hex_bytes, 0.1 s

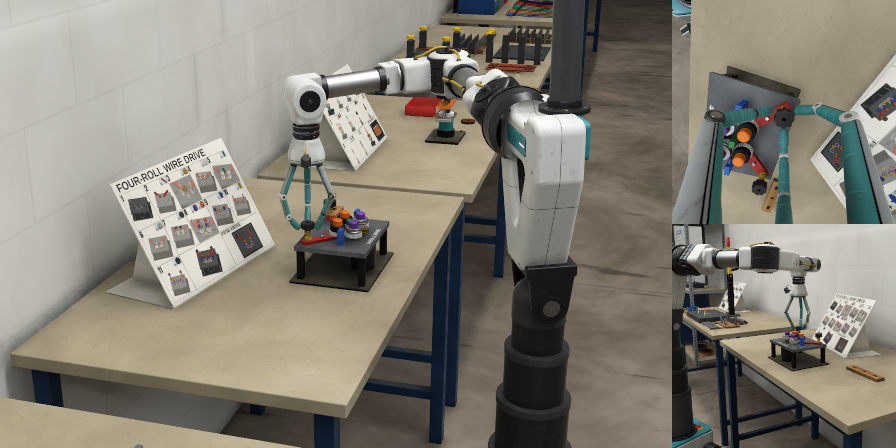R -70 786 2117, 0 100 0, -87 0 49, 37, tips 0 -25 200, 21 12 199, -21 12 200. Base. Camera 927, 0 35 94, 100 1 0

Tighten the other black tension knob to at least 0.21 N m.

8008008008018005B3CA1800800800800800800800800800800800800
